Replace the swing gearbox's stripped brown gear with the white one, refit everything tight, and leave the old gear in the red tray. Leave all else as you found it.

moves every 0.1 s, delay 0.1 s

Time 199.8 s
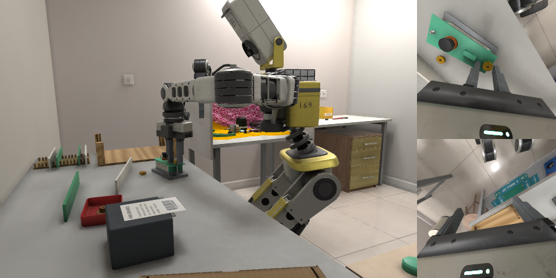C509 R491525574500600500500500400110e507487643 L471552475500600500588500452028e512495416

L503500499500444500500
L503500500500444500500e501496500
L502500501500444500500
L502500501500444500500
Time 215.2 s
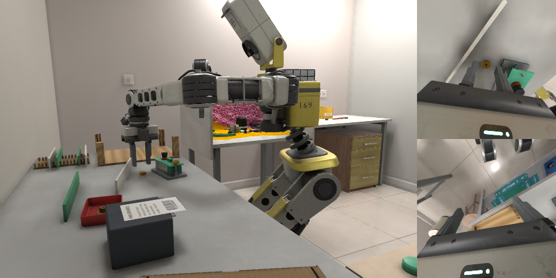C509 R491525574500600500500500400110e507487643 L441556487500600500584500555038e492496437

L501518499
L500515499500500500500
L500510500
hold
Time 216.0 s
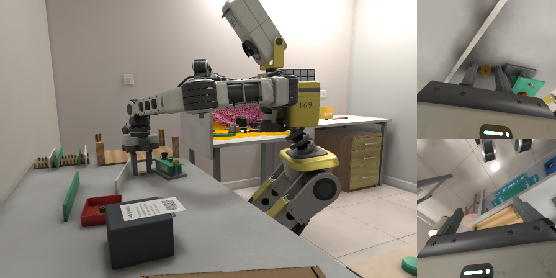C509 R491525574500600500500500400110e507487643 L441564487500600500584500554024e492499437

hold
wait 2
L500496500
L500491500
L500479500
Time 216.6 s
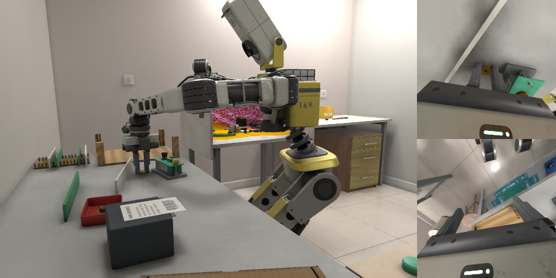C509 R491525574500600500500500400110e507487643 L441563487500600500584500554021e493499437

L500468501
L502462503
L506464506500496500500
L511474510500480500500e501486500
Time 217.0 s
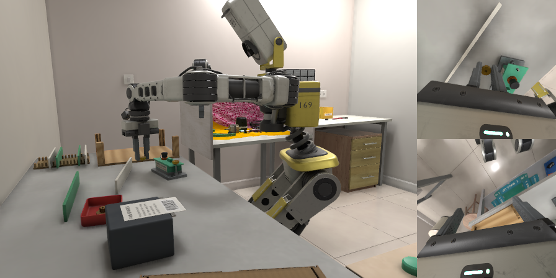C509 R491525574500600500500500400110e507487643 L442550488500600500584500555021e493494436

L515486513500464499500e500488502
L518495516500456499500
L520499519500455500500
L519500518500459500500
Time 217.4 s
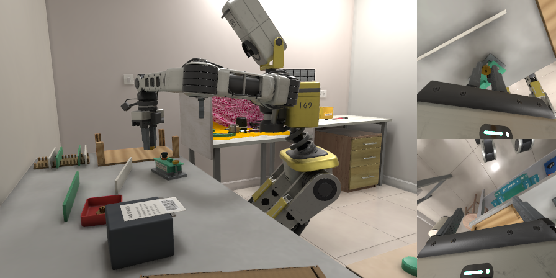C509 R491525574500600500500500400110e507487643 L449544494500600500544500590021e493489437

L515500515500466500500
L509500508500479500500
L503500503
hold
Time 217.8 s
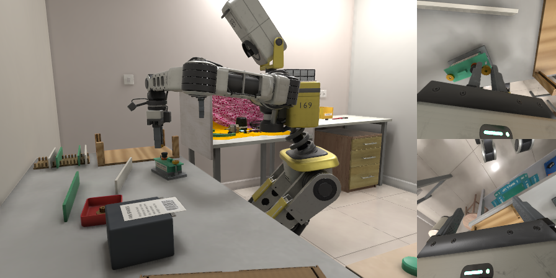C509 R491525574500600500500500400110e507487643 L454544499500600500504500600021e493488438

hold
L500507500
L500513499
L500516499500499499500
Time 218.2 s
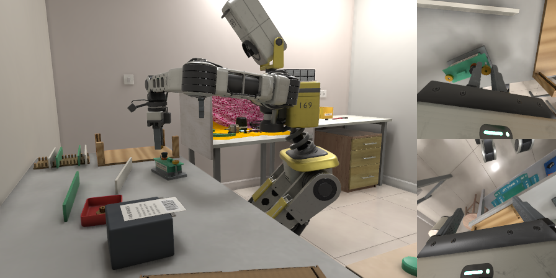C509 R491525574500600500500500400110e507487643 L454546499500600500504500600021e492489438

L500516499
L500513500501500500500
L500508500
L500504500
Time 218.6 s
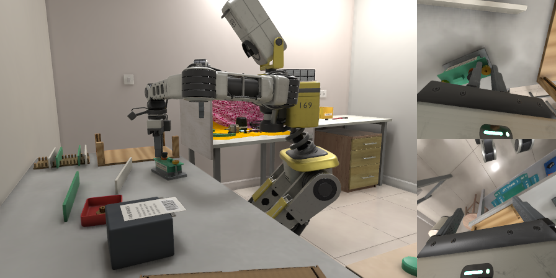C509 R491525574500600500500500400110e507487643 L454552499500600501504499600021e492492438

hold
hold
L500502501500523500500
L500502502500547500500
L500502502500556500500
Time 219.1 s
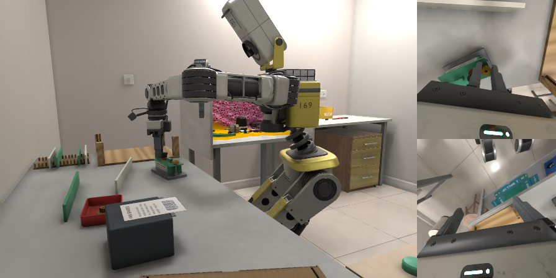C509 R491525574500600500500500400110e507487643 L454552499500600501517499599021e492492438

L501502502500556500500e499498502
L501502502500556501500
L502502502500557501500
L502502501500557500500
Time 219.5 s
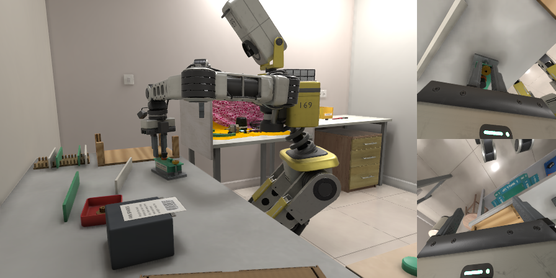C509 R491525574500600500500500400110e507487643 L455552500500600500584500554021e492492438

L502501500500555500500
L502501500500546500500
L501501500500530500510
L500500500500495500508
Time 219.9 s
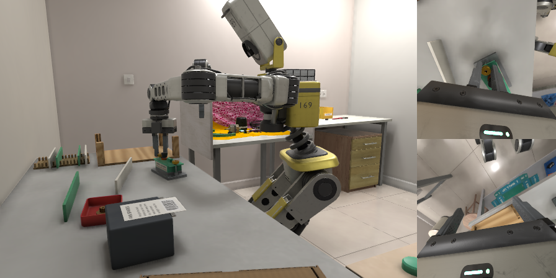C509 R491525574500600500500500400110e507487643 L456552500500600500598500480021e492493438

L498499500500462500500
L497498500500447500500e499496502
L497499500500445500500
L498500500500445500500
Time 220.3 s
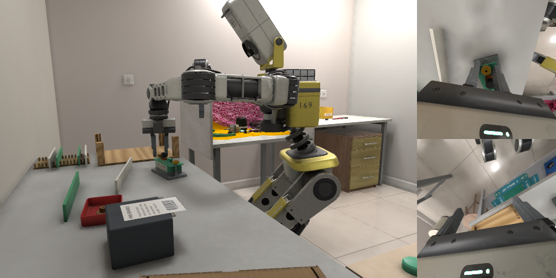C509 R491525574500600500500500400110e507487643 L455552500500600500598500518029e492493438

L499501499500444500500
L498500498500444500500
L498500497500446500500e501496499
L499500498500455500500
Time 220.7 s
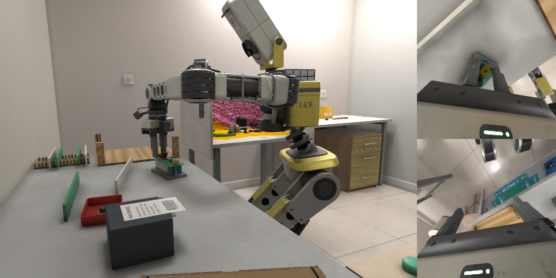C509 R491525574500600500500500400110e507487643 L454552500500600500553500585029e492493438

L500499499500470500471
L501500500500504500500
L501500502500538500500
L501500502500554500500
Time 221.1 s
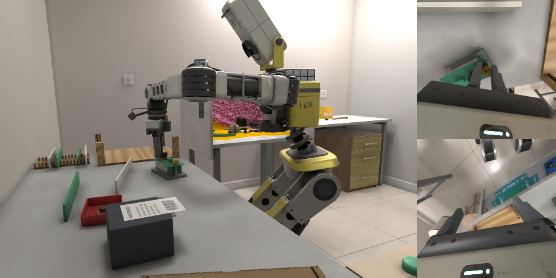C509 R491525574500600500500500400110e507487643 L454552499500600500518500598020e492492438

L502500502500556500500
L502500501500556500500
L503500501500556500500e500499500
L503500500500556500500
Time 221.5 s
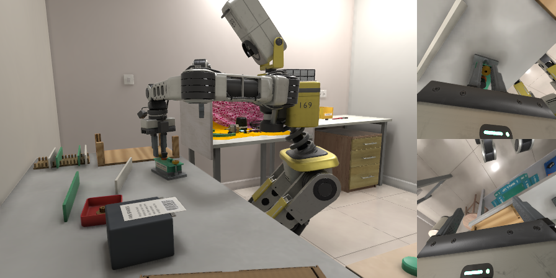C509 R491525574500600500500500400110e507487643 L455552500500600500584500554020e492493438

L503500500500554500500
L502500499500545500500
L501500499500534500500
L500500499500519500500
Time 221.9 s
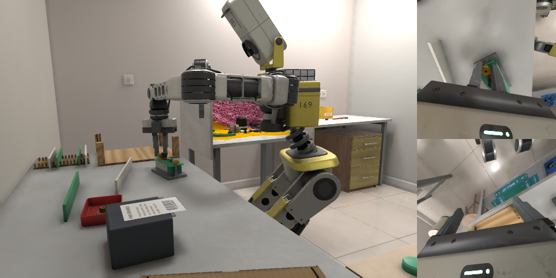C509 R491525574500600500500500400110e507487643 L456552501500600500598500480020e492493438

L500500499
hold
hold
L498500499500476500510
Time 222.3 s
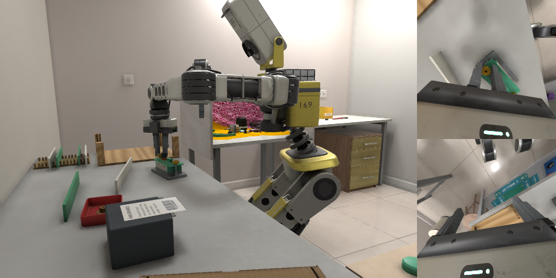C509 R491525574500600500500500400110e507487643 L456552501500600500593500463020e492494438

L497500498500453500509e499496502
L497500499500444500500
L497500500500444500500
L498501499500444500500
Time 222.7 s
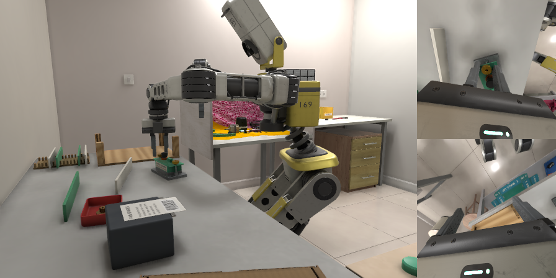C509 R491525574500600500500500400110e507487643 L455552500500600500598500517029e492492438

L498500499500444500500
L499500498500444500500
L499500498500446500500e501497499
L499500498500455500500
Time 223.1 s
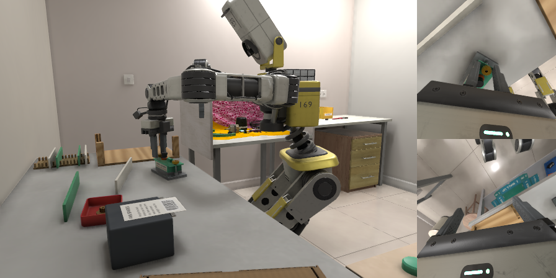C509 R491525574500600500500500400110e507487643 L454552499500600500553500585029e492493438

L499499499500470500471
L500499500500505500500
L501500502500538500500
L501500502500553500500
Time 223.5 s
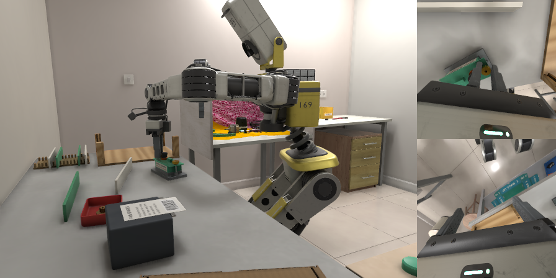C509 R491525574500600500500500400110e507487643 L454552499500600501519499598020e492492438

L502500502500556500500
L502500501500556500500e499498502
L502500501500556500500
L503500500500556500500
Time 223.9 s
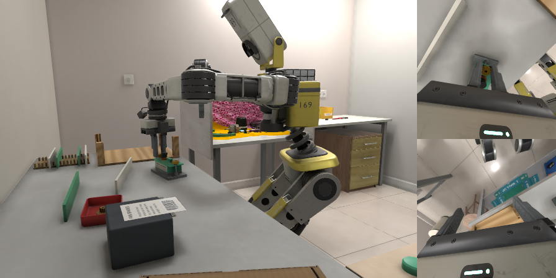C509 R491525574500600500500500400110e507487643 L455552500501600500584499554020e492493438

L503500500500554500500
L502500499500545500500
L501500499500530500510
L500500499500495500509
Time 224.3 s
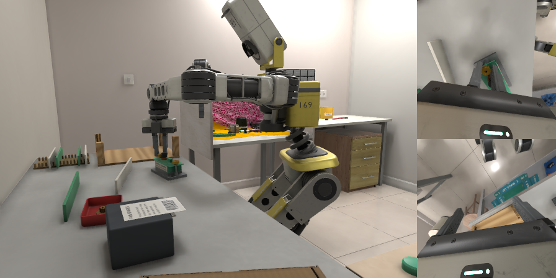C509 R491525574500600500500500400110e507487643 L456552500500600500598500480020e492493438

L498500500500462500500
L497500501500447500500e499497502
L497500500500444500500
L498500499500444500500
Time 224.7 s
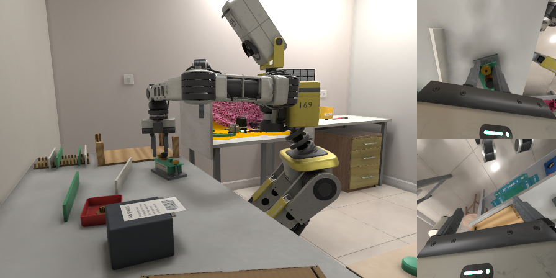C509 R491525574500600500500500400110e507487643 L455552500501600500598499518029e492493438

L498501498500444500500
L498500498500444500500
L499500498500446500500e501496499
L500500498500455500500
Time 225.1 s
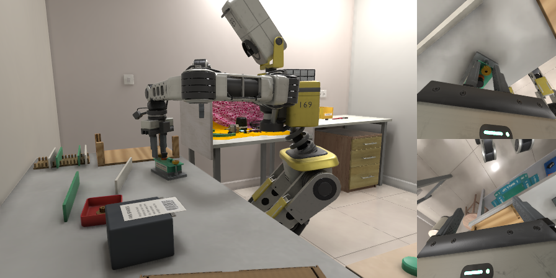C509 R491525574500600500500500400110e507487643 L454552499500600500553499585029e492493438

L500499499500471500471
L500499501500505500500
L500500502500538500500
L501500502500553500500
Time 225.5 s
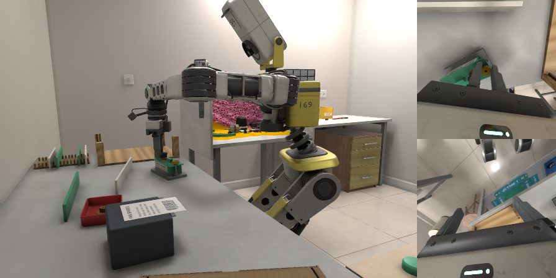C509 R491525574500600500500500400110e507487643 L454552499500600500519500598020e492492438

L501500502500556500500
L502500502500556500500
L502500501500556500500
L502500501500556500500e500499500
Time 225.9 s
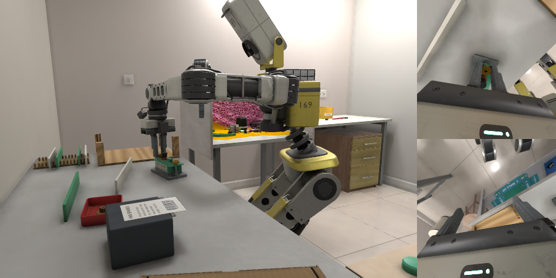C509 R491525574500600500500500400110e507487643 L455552500500600500584500554020e492493438

L503500501500554500500
L502500500500545500500
L502500500500534500500
L501500500500519500500
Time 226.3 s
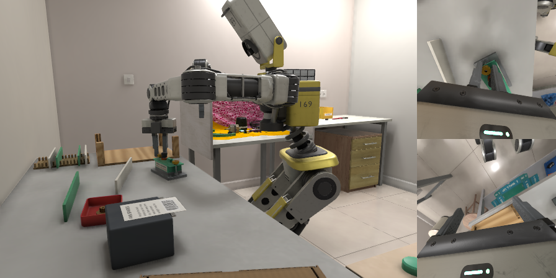C509 R491525574500600500500500400110e507487643 L456552500500600500598500480020e492493438

hold
hold
L499500500500476500510
L498500500500453500509
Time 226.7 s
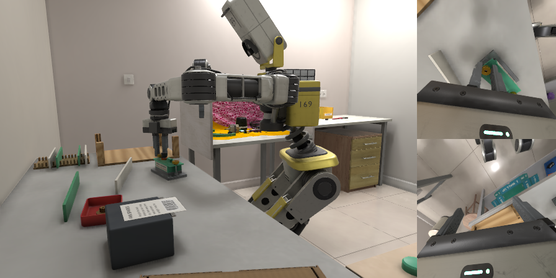C509 R491525574500600500500500400110e507487643 L456552500500600500593500464020e492493438

L497500500500445500500e500495501
L497500500500445500500
L498499499500444500500
L498499498500444500500
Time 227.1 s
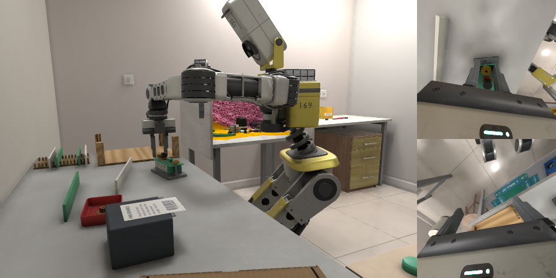C509 R491525574500600500500500400110e507487643 L455552500501600500593500537029e492492438

L498500498500444500500
L498501498500446500500
L499500498500455500500
L500500498500470500471
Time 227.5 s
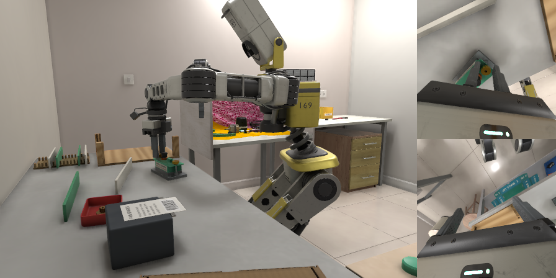C509 R491525574500600500500500400110e507487643 L454552499501600500535499594029e492492438

L500500500500504500500
L501500502500538500500
L501500502500553500500e499497502
L502500502500556500500
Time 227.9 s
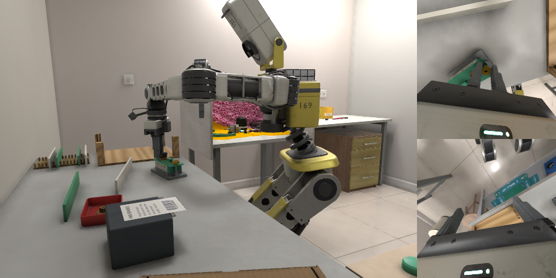C509 R491525574500600500500500400110e507487643 L454552499501600501537499593020e492493438

L502500502500556500500
L502500501500556500500
L503500500500556500500
L503500500500554500500
